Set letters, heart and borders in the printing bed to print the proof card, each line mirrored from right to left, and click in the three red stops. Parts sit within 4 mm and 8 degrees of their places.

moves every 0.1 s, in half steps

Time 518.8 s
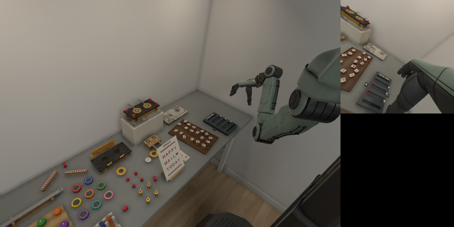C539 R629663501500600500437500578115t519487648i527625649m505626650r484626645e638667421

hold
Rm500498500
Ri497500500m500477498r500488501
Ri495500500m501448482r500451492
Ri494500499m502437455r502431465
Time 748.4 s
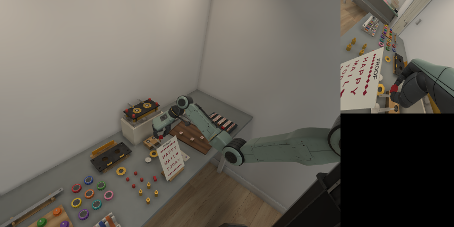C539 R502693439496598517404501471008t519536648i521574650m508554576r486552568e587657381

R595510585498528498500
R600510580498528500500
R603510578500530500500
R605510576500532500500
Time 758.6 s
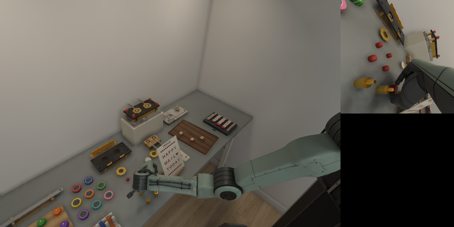C539 R494729391546587520461500592015t520532648i520580650m508552589r486549579e566657341

R500502498t500503501i501494500
Ri501494500
Rt500504500i501495500
Rt500502499i500498499
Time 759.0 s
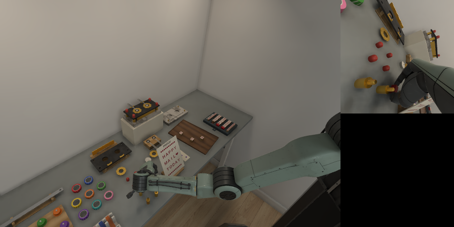C539 R494730391546587519462500592010t520534649i521575651m508552589r486549579e565657341

Rt500507498i501493498m500500499r500500499
Rt501512497i502488496m500500496r500500496
R500496500t501515496i502485495
R502474500i502486496m500500496r500500496
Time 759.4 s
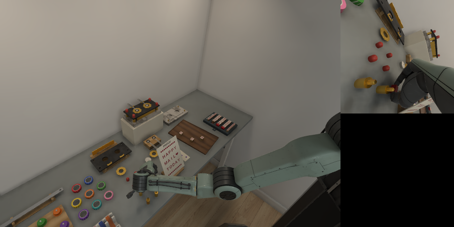C539 R494729391546587519462500592008t520536649i522574650m508553587r486549577e565657341

R500448500m500500496r500500497
R488420498502498498500m500500496r500501497
R474400498504494499500m500500496r500501497
R459396515506490501500
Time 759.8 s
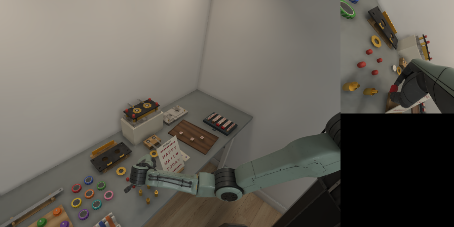C539 R492716391546586521460499592008t519536648i521573650m508553582r486549573e566657340

R453404541508488503500m500500496r500501497
R457428576505490507500
R468456604501494508500m500501497r500501497
R490480620497496508500
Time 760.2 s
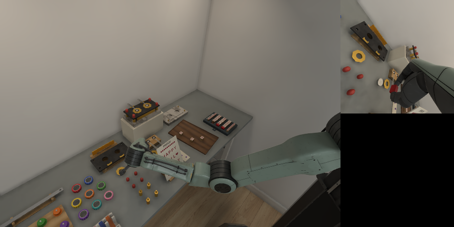C539 R482697406540587527453494588008t519536648i521573650m508553577r486551569e561651347

R510490623495496507500
R542498614494496501500
R568498605492498497500
R584502595493498493500
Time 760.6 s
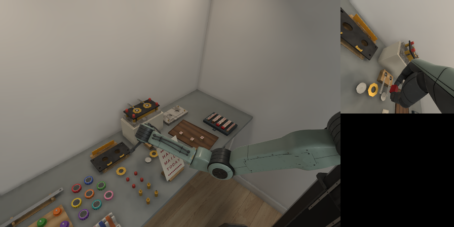C539 R489696431539589524451498587008t519536648i521574650m508554576r486551568e565651360

R590502592493496493500
R588504590493496493500
R586504589495496493500
R589504588495494495500
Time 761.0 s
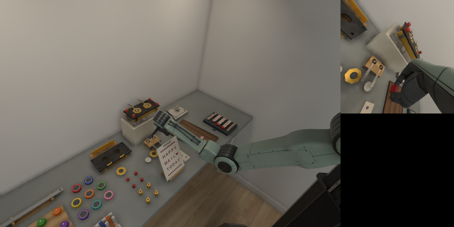C539 R509696451543588520449505586008t519536648i521574650m508554576r486551568e575656369

R593504584495494495500t503514497m500500499r500501500
R596504581497494495500
R599506577497494495500
R601506574497494495500
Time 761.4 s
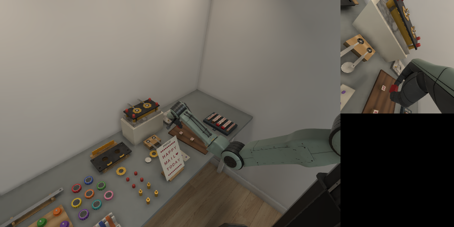C539 R530697469545587519445510583008t521536649i521574650m508554576r486552568e585659377

R601506574498492498500
R601506574498492498500
R602506572498492498500
R602506570500490498500
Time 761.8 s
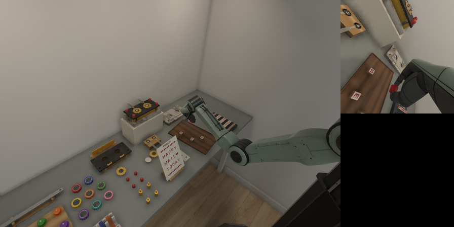C539 R550698483546587520441513580008t521536649i521574650m508554576r486552568e596660384

R604508568502490498500
R606510568502490500500
R605512566502490500500
R605518566504490501500
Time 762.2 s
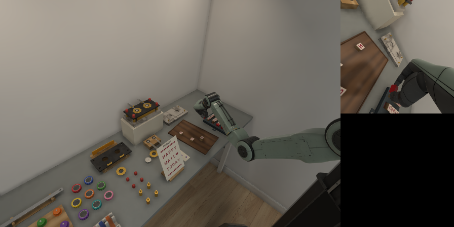C539 R573701499544587524435513575008t521536649i521574650m508554576r486552568e608661390

R601528563504490501500
R587550551502492500500
R568568540502494500500
R537570520502496500500
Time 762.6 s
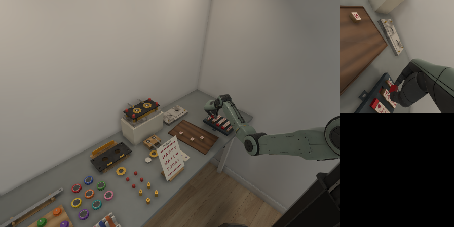C539 R594709512542586528430512570008t521536649i521574650m508554576r486552568e617659395

R511556506
R498532498
hold
hold
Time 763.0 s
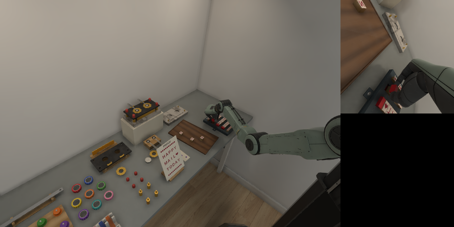C539 R597719513542586529429511570008t521536649i521574650m508554576r486552568e617659396

hold
hold
R498514500502500500500
R498526500
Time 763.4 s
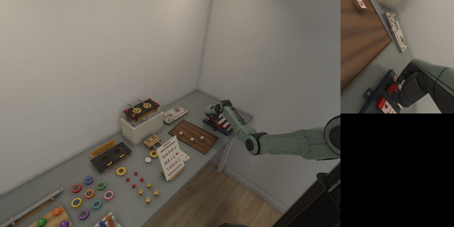C539 R597720513542586529429510570008t521536649i521574650m508554576r486552568e617659395

R500524500502500500500
R501510504
R502506502
R500506500
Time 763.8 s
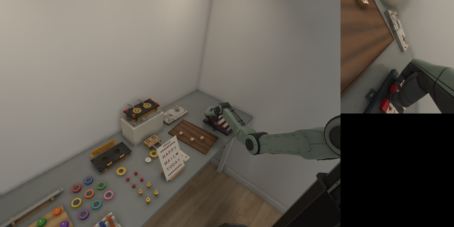C539 R597724514542586530429510570008t521536649i521574650m508554576r486552568e617659396

R498504502
R495500503
R498502500505498505500
R503502496509498510500
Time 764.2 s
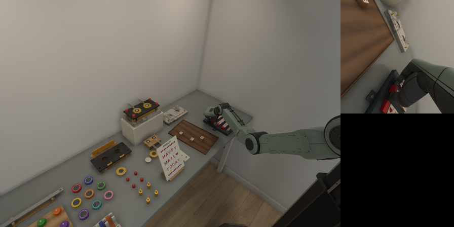C539 R596725514540586532429508570009t521536649i522573650m508554575r486552568e618659395

R503502494510500512500
R503504494509500510500
hold
R500500498502500500500
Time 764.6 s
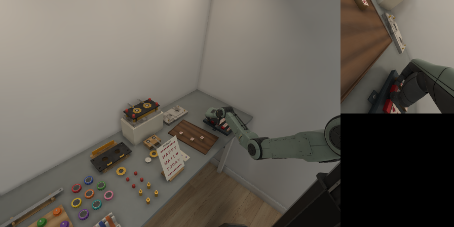C539 R597725513535586536428499570009t521536649i521573650m508554575r486552568e620662391

hold
R500500500
hold
hold
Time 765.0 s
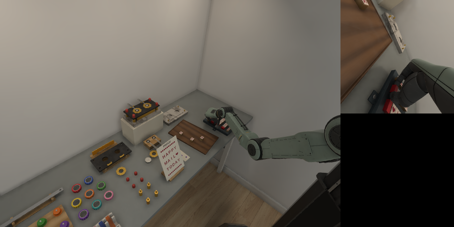C539 R597725513535586537428499570009t521536649i521573650m508554575r486552568e620663391

Rt501507498i501493498
R500502500t500499500i500499500
Ri500501500
hold
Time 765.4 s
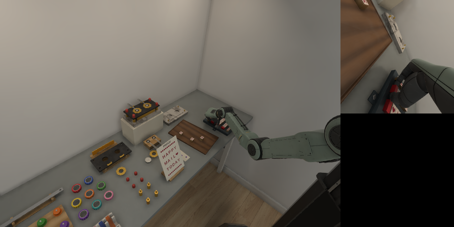C539 R597725514535586537428499570011t520534649i521574651m508554575r486552568e620662391

Rt501500500i500501500
Rt500499500i500501500
Rt500495500i499505500m500500501r500500501
Ri499506500m500500502r500498505
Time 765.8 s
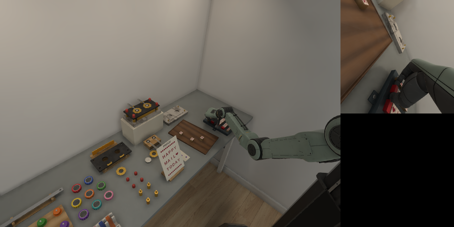C539 R597725513535586537428499570013t520533649i521576650m508554576r486552568e620663391

Ri499506499m500499509r501497508
Rt500496500i499506500m500499506r501497508
Rt499496500i499505500m500497506r500499506
R500492500i499505501m500498505
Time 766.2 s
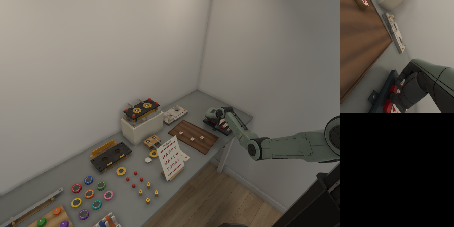C539 R597725513535586537428499570013t520533648i521579649m508552583r487548577e620663391

R500470500i499505501r500500502
R512444500497504504500
R542426501490510512500t501500500i500499500m500501502r500500501
R579430501482518523500t500503500i500497500
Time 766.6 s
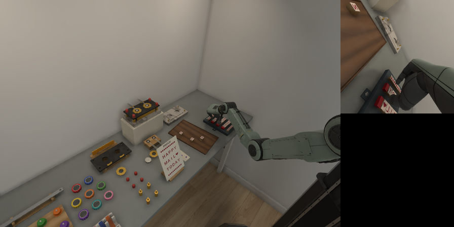C539 R601715513533589533431499572019t519529649i520584650m508551588r487548579e622663391

R611458500476526533500t500503500m500501501
R628490499471528538500i500498500m500501501
R628510497471528538500
R610520494475526530500
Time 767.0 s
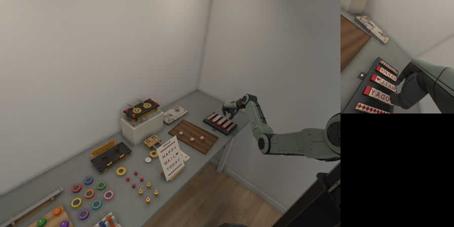C539 R625711512511599510447497585015t519532649i520581650m508552589r487548580e635659397

R580524493482520521500
R547520496489512514500
R521512497495506505500
hold
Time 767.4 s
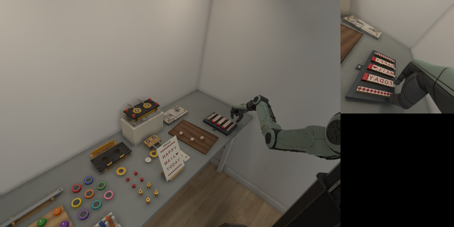C539 R637715510500600500456500590015t519532649i520581650m508552589r487548580e643656400

hold
hold
hold
Rt503501500i500502500m499501501
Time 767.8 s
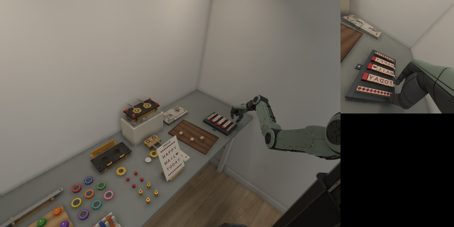C539 R637715510500600500456500590015t519532649i520581650m508552589r487548580e642656400

Rt528514498i500517501m499502515r500499505
Rt553536486i502551493m497526549r499505531
Rt556556467i510575476m496584555r495547561
Rt529566451i508564469m496620516r491610539
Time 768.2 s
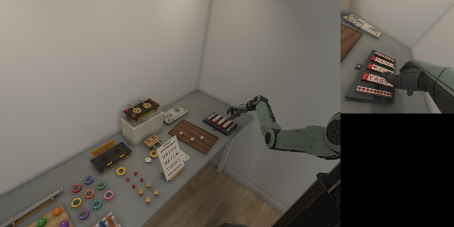C539 R637715510500600500456500590033t582577626i526648636m504610651r483575635e642656400

Rt494558454i510532479m501593484r493614499
Rt485534472i506510491m502542478r497571473
Rt490514488i504501499m502510492r500518487
Rt498496504i495481516m500483512r500500501
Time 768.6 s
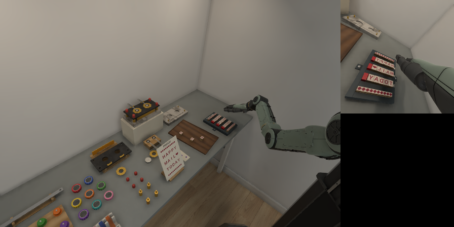C539 R637715510500600500456500590029t572623589i533666623m505677629r478669621e642656400

Rt496478514i489443531m499430522r501462522
Rt484461516i492408526m501388489r505404511
Rt470450505i497419509m503405448r508390463
Rt464453494i499455498m503455449r507429441
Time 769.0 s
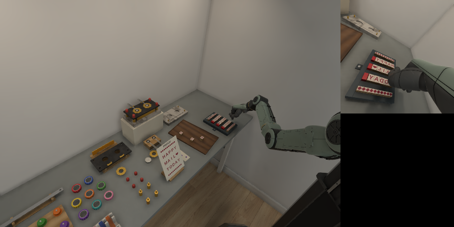C539 R637715510501600500456500590000t554585605i523578654m506562620r484569628e642656400

Rt476470493m501490475
Rt488488496i500497499m501497492
Rt497498498m500499494r500500493
R494496501t497497498i501494498m500500495
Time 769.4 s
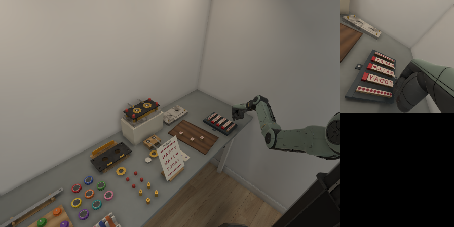C539 R637715510500600500456500590000t530555598i523562650m508552591r486548582e642656400

R475488504r500500496
R450480506i501495499
R421476509i500497499
R401480510i500499500
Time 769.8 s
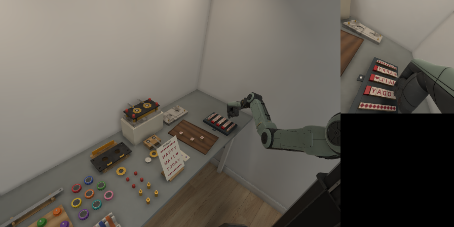C539 R624711512500600500456500590000t528553597i523556648m508552589r486548580e638655401

R389490512i500501500
R389508510
R404530506
R428548504
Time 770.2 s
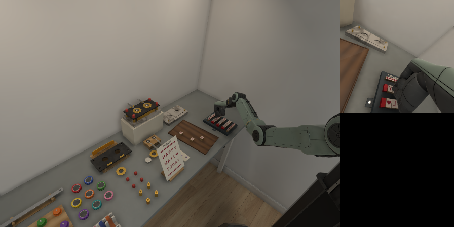C539 R601715514501600500456501590000t527552597i524556648m508552589r486548580e627653403

R465552500
R492544499
R502528500
R502514500
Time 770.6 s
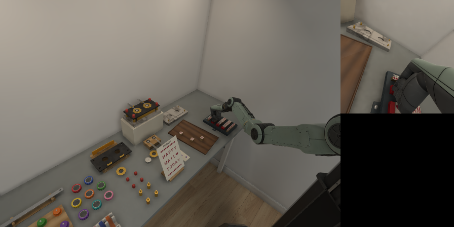C539 R599723514501600500456500590000t527552597i524556648m508552589r486548580e625651405

hold
R502504498
Ri499503501
hold
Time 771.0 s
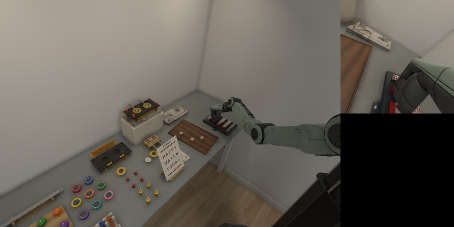C539 R599723514500600500456500590000t527552597i523556648m508552589r486548580e625651405

hold
Ri499503501
R500508498i499503501
R502518498i499503501
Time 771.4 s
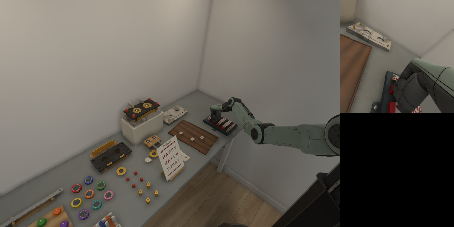C539 R598723514500600501456500590000t527552597i523556649m508552589r486548580e625651405

R502526498
R503528494i499504501
Ri499506502
hold
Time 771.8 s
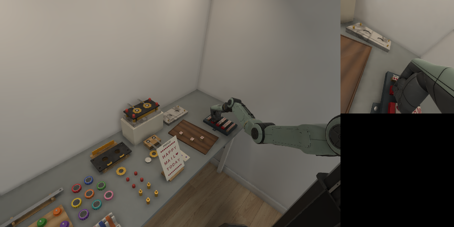C539 R598723515500600501456499590000t527552597i524555648m508552589r486548580e625651405

hold
R503546494i498508502
R503564494
R506566489496500497500i498510503
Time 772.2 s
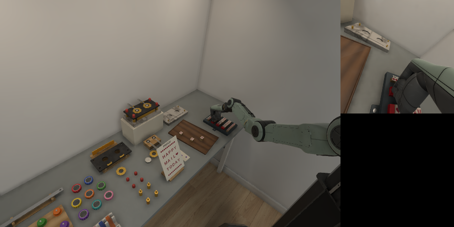C539 R598724516499600503457497590000t527550597i524550646m508552589r486548580e625648407

R506562487i497515505
R504542488i497515505
R504520487i497516505
R504498488
